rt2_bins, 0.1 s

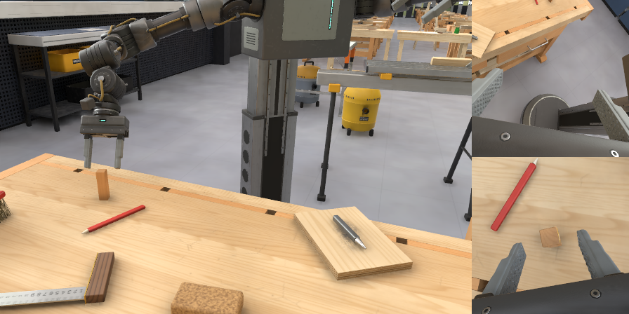R 338 -720 92, 49 -21 -85, -38 -92 0, 64. L 482 72 465, -21 -74 -63, -97 8 23, 110. Camera 1286 -768 485, -85 37 -38, 39 92 2

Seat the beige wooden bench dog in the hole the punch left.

0 131 127 123 128 128 128 154 128 128 128 128 128 128 0
